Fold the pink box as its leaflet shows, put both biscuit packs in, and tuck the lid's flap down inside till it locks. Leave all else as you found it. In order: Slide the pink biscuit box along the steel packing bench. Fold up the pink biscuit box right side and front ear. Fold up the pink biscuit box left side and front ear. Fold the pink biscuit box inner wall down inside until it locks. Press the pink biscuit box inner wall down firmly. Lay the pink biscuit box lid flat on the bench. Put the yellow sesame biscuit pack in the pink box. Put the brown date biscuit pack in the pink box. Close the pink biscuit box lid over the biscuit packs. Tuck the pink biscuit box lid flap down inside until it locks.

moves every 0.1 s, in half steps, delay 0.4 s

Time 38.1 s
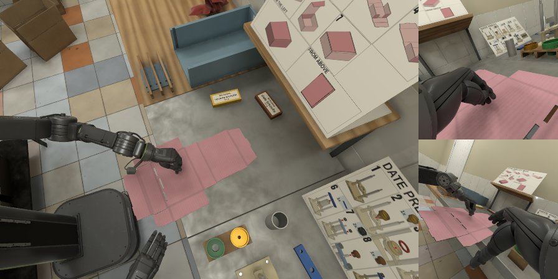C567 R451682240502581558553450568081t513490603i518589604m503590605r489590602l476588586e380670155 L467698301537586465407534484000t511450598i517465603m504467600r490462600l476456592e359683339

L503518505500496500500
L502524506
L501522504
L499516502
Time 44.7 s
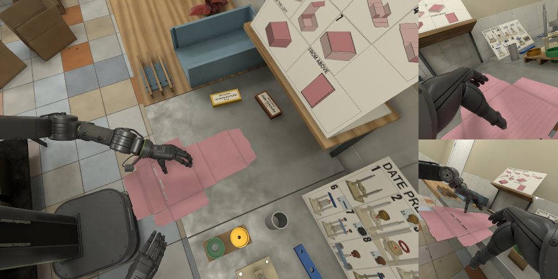C567 R451682240502581558553450568081t513490603i518589604m503590605r489590602l476588586e380670155 L468690302538586466408534482080t513510603i518412605m504411605r489410602l477415587e361681339

L496520501500498500500t500496500i500497498m500504500r500504500l500504501
L498520501t500497500i500492498m500505500r500504500l500506500
L498520501t500496500m500505500r500504500l500505500
L498514501t500496500m500505500r500504500l500505500
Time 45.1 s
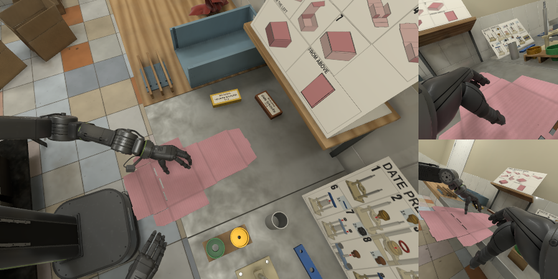C567 R451682240502581558553450568081t513490603i518589604m503590605r489590602l476588586e380670155 L468693302538586466408534482073t513504605i517421607m504416606r490415602l477422591e360682339

L496508501t500496500m500505500r500504500l500505500
L496508501t500496500m500505500r500504500l500505500
L498514501t500496500m500505500r500504500l500505500
L498520501t500496500m500505500r500504500l500505500
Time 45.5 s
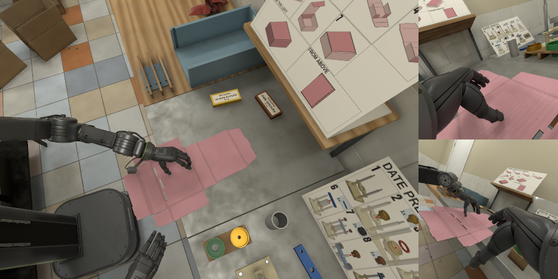C567 R451682240502581558553450568081t513490603i518589604m503590605r489590602l476588586e380670155 L468697302539586466408534481068t513499605i517416606m504422605r490420602l477431592e359683338

L498522501t500496500m500505500r500505500l500505500
L496518501t500496500m500505500r500505500l500505500
Lt499496500m500505500r500505500l500505500
Lt498496500m500505500r500505500l500505500
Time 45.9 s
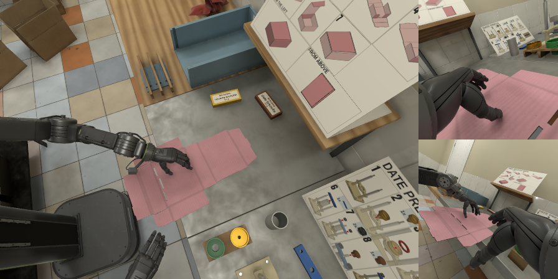C567 R451682240502581558553450568081t513490603i518589604m503590605r489590602l476588586e380670155 L468699302539586466408534481061t513494605i517413605m504428605r490425602l477436592e359683337

Lt498496500m500505500r500505500l500505500
Lt497496500m500505500r500505500l500505500
Lt497497500m500505500r500505500l500505500
Lt497498500m500505500r500505500
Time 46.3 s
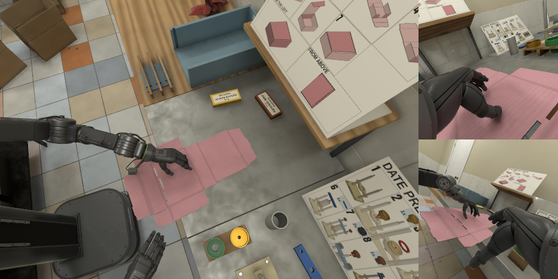C567 R450682240502581558553450568081t513490603i518589604m503590605r489590602l476588586e380670155 L467700302538586466408534481053t515489604i517413605m504434605r490431602l477442592e359684337

Lt496498501m500505500r500505500
Lm500505500r500505500
Lt496498501m500505500r500506500
L501506502t496498500m500505500r500506500
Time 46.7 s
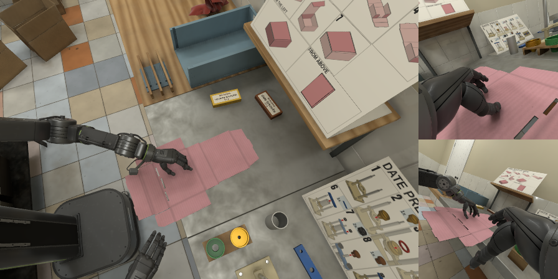C567 R451682240502581558553450568081t513490603i518589604m503590605r489590602l476588586e380670155 L467701302538586466408533481044t516483604i517413605m504441605r490438602l476449592e359684337

Lt497497500m500505500r500506500
Lt497497500m500505500r500506500
Lr500505500
Lt497498500
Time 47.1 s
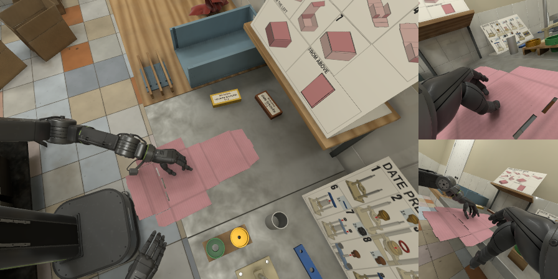C567 R451682240502581558553450568081t513490603i518589604m503590605r489590602l476588586e380670155 L467701302538586466408534481038t516480605i517413605m504446605r490443602l476450592e359684337

Lt497499500
Lt497498500
hold
Lt498498501 B498500500
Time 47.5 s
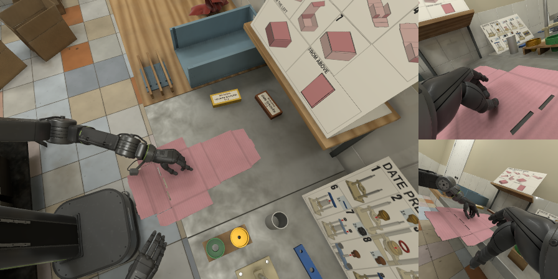C567 R451682240502581558553450568081t513490603i518589604m503590605r489590602l476588586e380670155 L467702302538586466408534481030t516475604i517413605m504451605r490450603l476450592e358684337

B490502500
Lt498498500 B478505500
Lt499495498i500505501m500502499r500489499l500487500 B470506500
Lt501483492i500513503m500506497 B473505500
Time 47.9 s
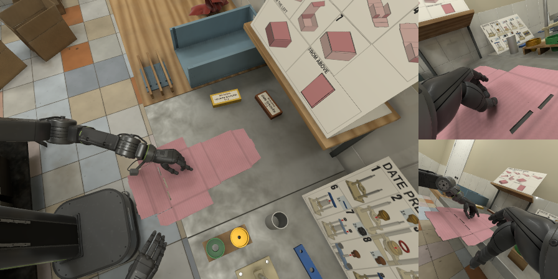C567 R451682240502581558553450568081t513490603i518589604m503590605r489590602l476588586e380670155 L467702302539586466408534481027t514472604i517413605m504452605r490452602l476450592e358684337

Lt503472484i500520503m500509495
Lt504474485i500518502m500508496
Lt498515507i500493498m500495503r500503500l500504500
Lt497523512i500489497r500505500
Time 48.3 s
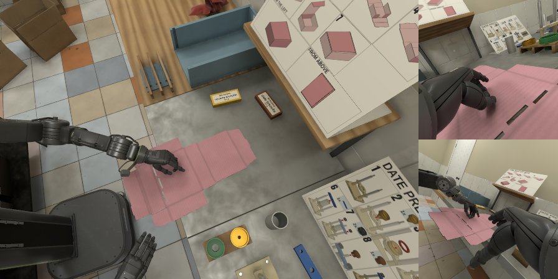C567 R441682239502581558553450568081t513490603i518589604m503590605r489590602l476588586e372670154 L458702301539586466408534481020t513467603i517416606m504453605r490445603l476444592e351684336

Lm500492504l501505500
Li500498499r500505500l501506500
Lt499504501i500503499r500505500l500506500
Li500504500l500505500
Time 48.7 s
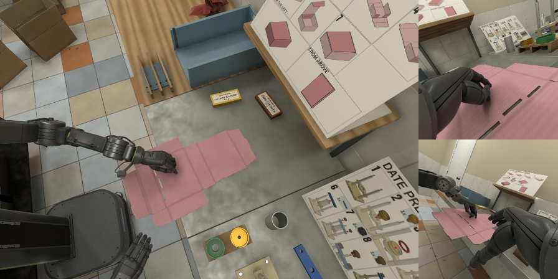C567 R441683239501581558553450568081t513490603i518589604m503590605r489590602l476588586e369670154 L458702301538586466408534481000t515451597i517427608m504460601r490441602l476439592e348684335

L500500500i500504500r500505500l500505500
Li500506500r500504500
Ll500502500
Li500505500r500502500
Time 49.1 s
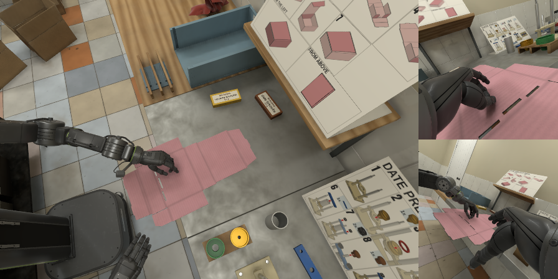C567 R440682238502581558553450568081t513490603i518589604m503590605r489590602l476588586e369670154 L457702301539586466408534481018t513468604i517423605m504452605r490447602l477447592e347684335

L498498501i500505500
L501490502i500505500
L507478502i500505500
L523474508i500505500
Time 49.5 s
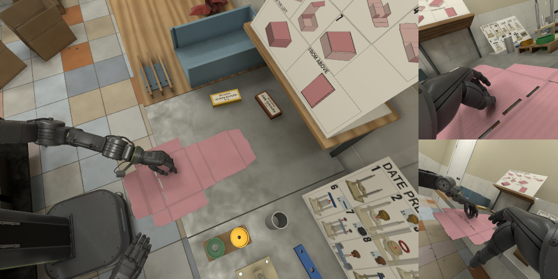C567 R440682238502581558553450568081t513490603i518589604m503590605r489590602l476588586e369670154 L457702301539586466408534481015t513468604i517429605m504452605r490450602l477450592e348684335

L545480513500502500500i500505500
L561490519i500505500
L570496521i500505500
L561502519i500505500
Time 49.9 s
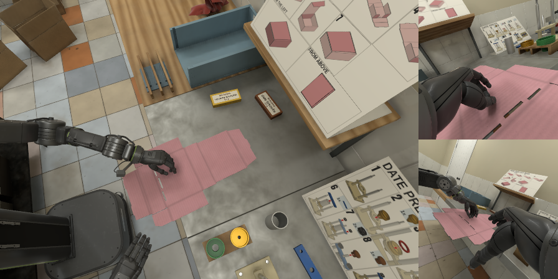C567 R440682238502581558553450568081t513490603i518589604m503590605r489590602l476588586e369670154 L458699301539586466408534481012t513469604i517435605m504452605r490452602l477450592e349683335

L543508514501500498500i500505500
L523516508i500505500
L509520504i500505500
L501518502i500505500
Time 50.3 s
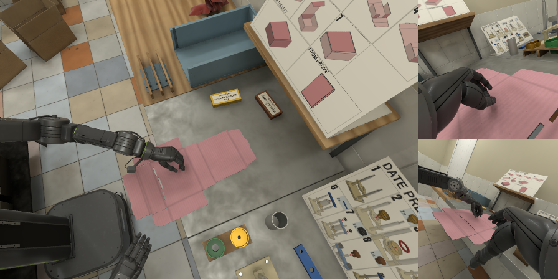C567 R440682238502581558553450568081t513490603i518589604m503590605r489590602l476588586e369670154 L469699304538586465407533482009t513469604i517442605m504452605r490452602l477450592e358676334

L498512501500500500500i500505500
L493506498t500498500i500503500m500501500
L486504495t501486495i500507497m500504498
L480504493t503477489i500511495m500507497
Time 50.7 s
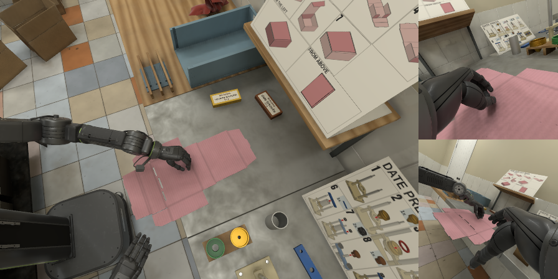C567 R440682238502581558553450568081t513490603i518589604m503590605r489590602l476588586e369670154 L472702305538586466408535483006t513469604i517447605m504452605r490452602l477450592e361674332

L475504490t500504501i500501500m500499500
L472504489r500503499
L472504489i500500501r500504499
L477504492r500505499
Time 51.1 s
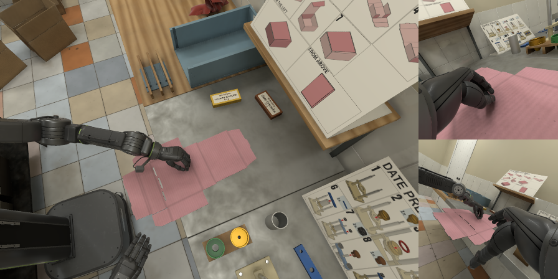C567 R440682238502581558553450568081t513490603i518589604m503590605r489590602l476588586e369670154 L471702304539586466408535483000t513462602i517453604m504455604r489449603l477450592e360675332

Lr500505499
Lr500506499
Lr501506498
hold
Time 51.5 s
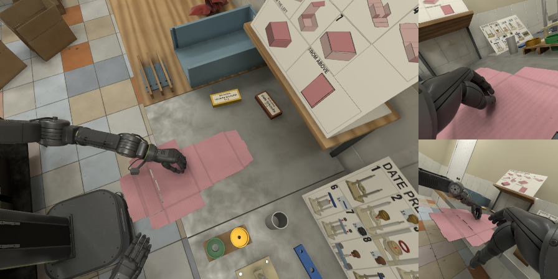C567 R440682238502581558553450568081t513490603i518589604m503590605r489590602l476588586e369670154 L468702302539586466408535483002t513467604i518452605m504453605r489449603l477450592e357678332

Lr501507497
Rt512505501i500503499m500492500r500495500l500495503 Lt499502500
Rt515514501m500484501r500487502l499490505
Rt512525502m499484500r498484502l496486506 Lt499503501
Rt505535501m499487501r497484501l497486505 L496504501
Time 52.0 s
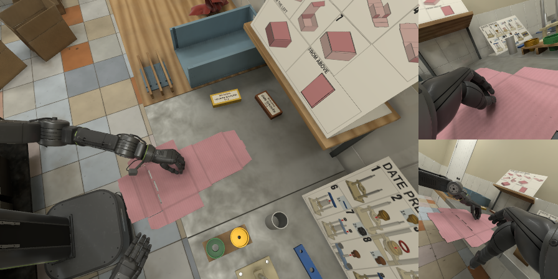C567 R440682238502581558553450568081t513490603i518589604m503590605r489590602l476588586e369670154 L467702302539586466408535483003t513468604i518452605m504453605r490451602l477450592e356679333

Rt501536496m500485498r498484500l498486504 Lr500504499
Rt500536489m501485497r500485499l499486502
Rt500534484m501486496r501485498l501486501 Lr500502500
Rt500530479m501486495r502486497l503487500 Lt499504501
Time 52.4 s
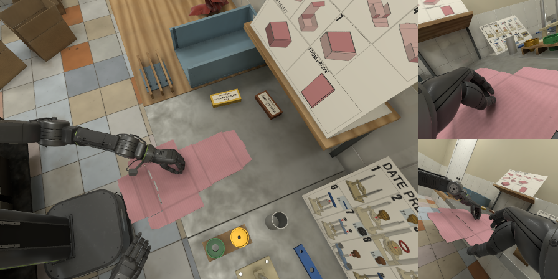C567 R440682238502581558553450568064t526507605i518592603m503574606r488577604l474576591e369670154 L467702302539586466408535483003t513468604i518452605m504453605r490453601l477450592e356679333

Rt500522480m501487494r502486496l505488499
Rt500513486m500487493r502487495l505488498 Lr500501500
Rm500488493r502487494l505488497
Rm500489492r502488493l505488496 Lt499504501
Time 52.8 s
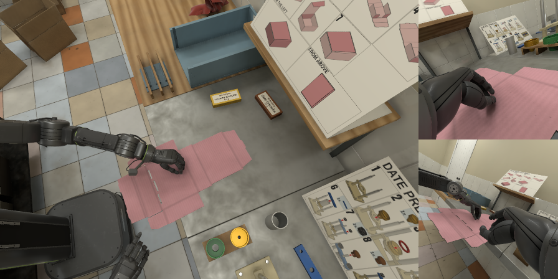C567 R440682238502581558553450568012t526550595i518592603m504558603r488558603l473559594e369670154 L467702302539586466408535483003t513468604i518452605m504453605r489454601l477450592e356679333

Rm501490491r501488492l504489495 Lr501500500
Rt501500499m500491490r501489491l503489495
Rt503500499m500492490r501490491l504489494 Lr500499500
R513522503500498500500t504500499m500493490r501491490l505491494 L498508501t498505501
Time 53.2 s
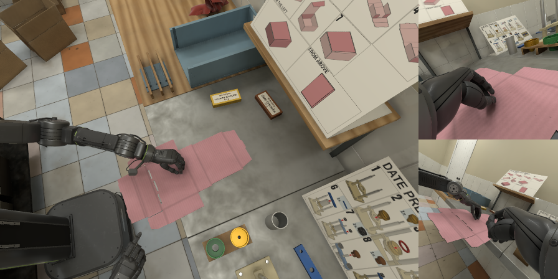C567 R440682238502581558553450568000t527567578i518592603m504542594r490541596l480545592e369670154 L467702302539586466408535483003t513468604i518452605m504453605r490454602l477450592e356679333

R536560505500492500500t504500499m500493489r502492490l506494495 L498512501
R558594508500488500500t504500499m500494489r501493489l506500498 L498518501r499499501
R569610511500486500500t504500499m500496490r501495490l505501498 L498522501t498506501
R571614512500486500500t496499501m500499493r500497492l504500497 L498524501
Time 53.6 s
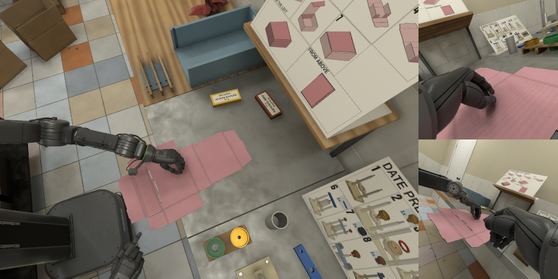C567 R440682238502581558553450568000t529567577i518592603m504530582r492528586l479530586e369670154 L467702302539586466408535483002t513468604i518452605m504453605r490453601l477450592e356679333

R571616512498486499500t493500502m500501495r500499494 Lt498507501r500499501
R564610516498486499500m500502496r500500495l503499497
R554598523498488499500m500502496r500501495l504499496
R530566536m500502496r500501495 Lt498508502r499499502
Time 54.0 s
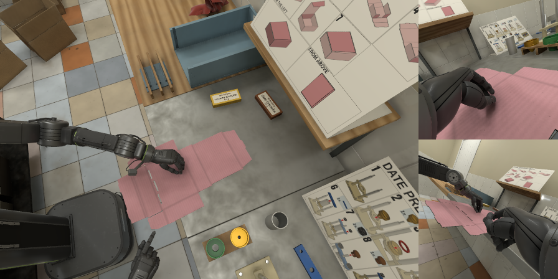C567 R449697239498581559548450571000t533568576i518592603m504524569r493520573l484527582e373677163 L466702302539585466408536483002t513467604i518452605m504453605r490453601l477450592e356679332

R506530546m500502496r500501495l503499496
R493492543m500502496r500501496l503499496 Lr499498502
R497466534496500499500m500502496r500501496 Lt498509502
R510450529496502499500m500503497r499502496l503500496 Lr499498503
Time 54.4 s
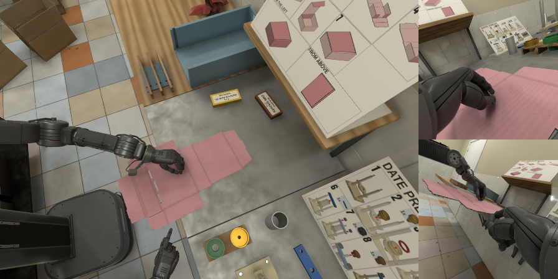C567 R459715242493581559542449575000t526568578i518592603m504526564r493520567l485526578e383681179 L466702302540586467408536483002t513467604i518452605m504453605r490453601l477450592e356679332

R525446531492506500500m500503497r499502496l503500496 Lr499498503
R525446541490514501500i502504499m500503497r499502496l502500496 Lt497510502
R515444550489524499500i504508497m500503497r500502496l503499496 Lr499497503
R494450557489534499500i505511496m500503497r500502496l502499495e493492473 Lr498496503
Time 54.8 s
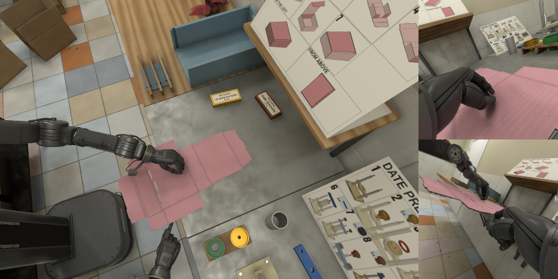C567 R459713249493582557542451576000t526568578i517589604m504529558r493522561l486524574e386681183 L466702302540586467408536483002t513468604i518452605m504453605r490453601l477450592e356679332

R479456561489540499500i505509496r500503497 Lt497509502
R465470565492544500500i504509496r499503497l502500496 Lr498495503
R456482569492544500500i504508497r499503497l501500496
R457496571494540500500i503507497r499503497l501500496 Lr499494503
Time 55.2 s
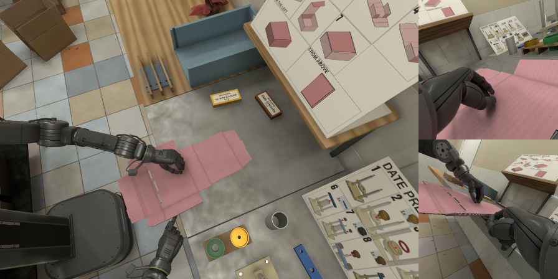C567 R462705256499586552551456574000t526568578i518590604m504533555r493525555l486523570e387679182 L467702302540586467408536483003t513469604i518452605m504453605r490454602l477450592e356679332

R460508566494534500500i502504498r500503497l500500496
R469522554494524500500i501499501r500503498l501500496 Lt498510502
R478530541494514502500i500493503l501500496 Lr499494503
R485534529494506502500i501492504l501501496
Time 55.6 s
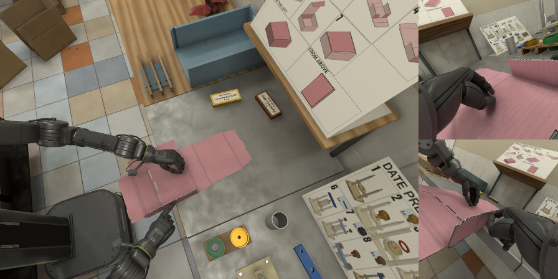C567 R457701264510588546566460563000t526568578i519595602m504534554r492528552l486523566e385680179 L467702302540586467408536483003t512468604i518452605m504453605r489453602l477450592e356679332

R491532519 Lr499493503
R493530514i503493503l500501497 Lt498511502
Rt501499500l500501497
R500516506495496505500t501496501l500501497 Lt498512503
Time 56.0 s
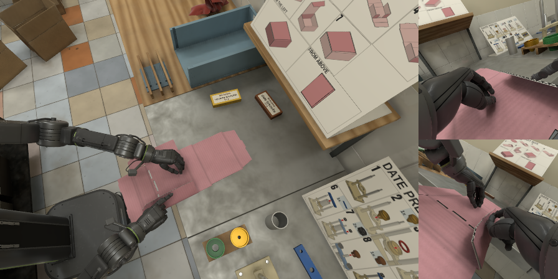C567 R453703272516589542574461554000t526568578i517596601m504534554r492532549l486523561e379687187 L466702302540586467408536483003t513468604i518452605m504453605r490453602l477450592e356679332

R504506501495492505500t502492504l500501497
R512488489497484505500t502490506l500501497
R520468472498478507500t502490505l500502497
R528460449500468506500t501492504l500502497 Lt497514502
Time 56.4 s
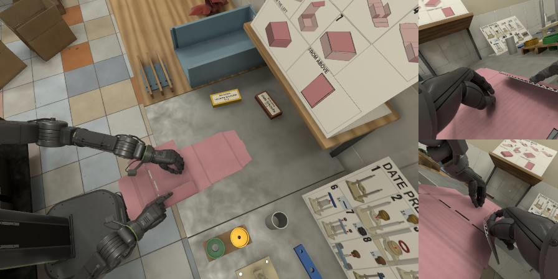C567 R452705273518589542575460553000t526570575i516599600m504534554r492532549l486524557e378688189 L466702302540586467408536483002t513468604i518452605m504453605r489452602l477450592e356679332

R535460427502460506500t499502498l500502497
R533478405505454503500t499507497i500496502l500502497e533440438
R529496389506454500500t499508497l500502497e514460453 Lt497514502
R521506406508462500500i500498501l500502497e503480472 Lt497514502
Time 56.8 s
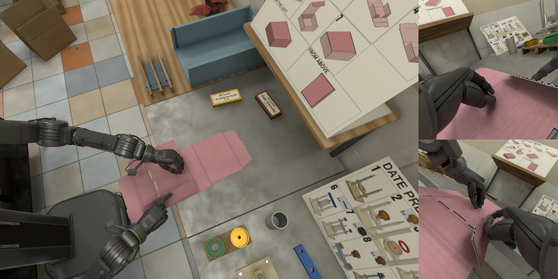C567 R454701269511589544570462561000t528559580i518592603m504534554r492532549l485526553e383682183 L466702302540585466408536483002t513467605i518452605m504453605r490452602l477450592e356679332

R512504443t500503500l499502497
R507502478l499502497 Lt496515502r498494502
Rl499502498
Rl500502498
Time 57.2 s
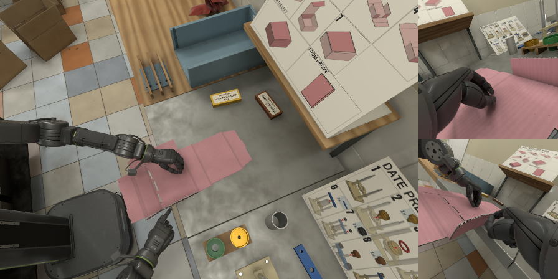C567 R458698255500589546555461574000t527566577i518589604m504534554r492532549l484528550e387675175 L466702302540585466408536483002t513468604i518452605m504453605r490452602l477450592e356679332

R501502502500500500500
Rl500501499 L501524502
hold
R493504498498498501500
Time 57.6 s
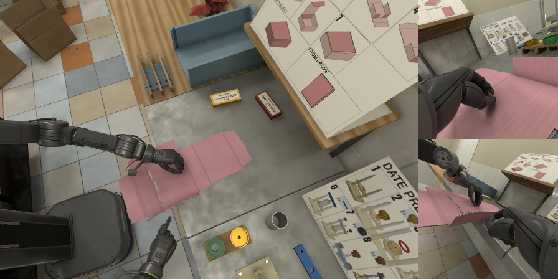C567 R459698250496587548549459577000t527567578i519588605m504534554r492532549l483531546e387674173 L466702302540585466408536483002t513468604i518452605m504453605r489452602l477450592e356679332

R467518486495488505500
R441530478492478508500 Lt497515502
R430536492490478509500
R436526517 Lr499495503
R449512542495498503500
R460498560499512502500
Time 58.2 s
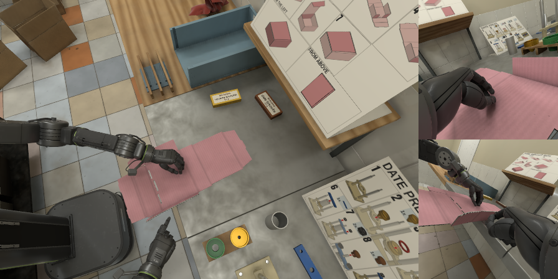C567 R456700249494588547547461579000t527567578i519588605m504534554r492532549l482532546e386674171 L466702302539585466408536483003t513468604i518452605m504453605r489452602l477450592e356679332

R475490571499526502500
R486488574501536502500
R500488572500540500500
R511488567502542499500 Lt496514502
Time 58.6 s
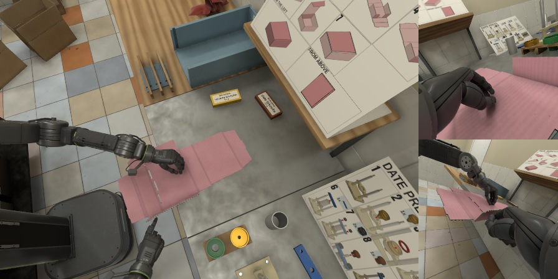C567 R445704251488590543543466584000t527567578i518588605m504534554r492532549l482532546e383675169 L466702302540585466408536483003t513469604i518452605m504453605r489452602l477450592e356679332

R530492558502542499500
R538494544502538499500
R520492520 Lr499494502
R488486495499506498500 Lt496513502
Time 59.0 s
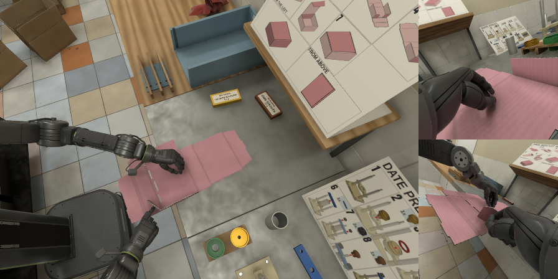C567 R443702263496590544559467574000t527567578i518586605m504534554r492532549l482532546e382678173 L466702302540585467408536483004t513469604i518452605m504453605r489452602l477450592e356679332

R461470471499490498500
R456452458500478500500 Lr499494503
R478428456500468500500 Lr499494503
R501418463501464502500
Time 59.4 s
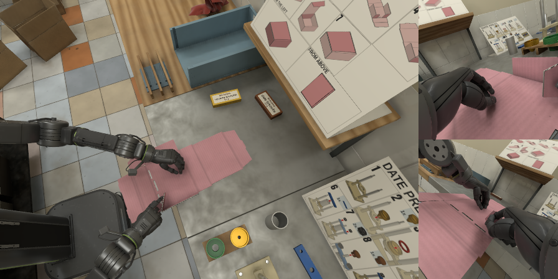C567 R448701269504589545571466561000t527567578i519587605m504534554r492532549l482532546e382682179 L466702302540585466408536483004t513469604i518452605m504453605r489452602l477450592e356679332

R512436476501472502500
R510464489
hold
R502496501500498500500
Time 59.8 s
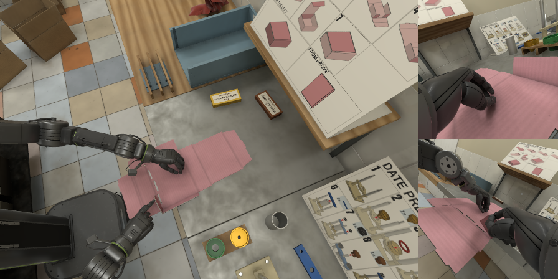C567 R441694263501589545565465567000t527567578i519588605m504534554r492532549l482532546e382677171 L466702302540585466408536483003t513469604i518452605m504453605r490452602l477450592e356679332

hold
Rt499498503i499499500m500499502r500499502l501499502 Lt495514502i500498500m500498500r499492503l500498500
R501502502t486463527i499495501m500499530r500496527l503497522 L498512501t495521502i500492500m500492500r499489502l500494500
Rm499519551r498515551l497511542 L498496501t495529501i500487500m500487500r499481502l500488500
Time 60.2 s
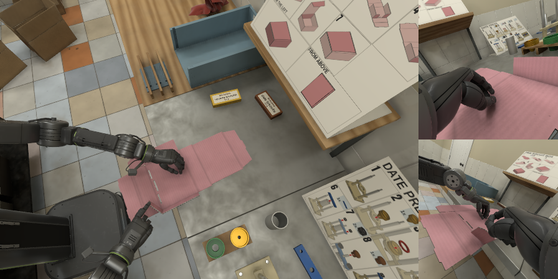C567 R443685260495589545557466575000t527567578i519588605m504534554r492532549l482532546e386671168 L466702302540585466408536483003t513469604i518452605m504453605r490452602l477450592e356679332

Ri500494500m499521546r497520548l493521542 L491474504t495538499i500483500m500487500r499476501l499485500
Rt494486505m499520525r497521528 L477454506t495546496i500482500m500483500r501484499l499482500
R498496507i500497500m500504506l497513507 L458446515t497546491i500482500m500481500r501486498l500485499
R502494516500502500500i500496500r500502501 L445448525501504498500t500529491i500482500m500481501r501487499l501486497
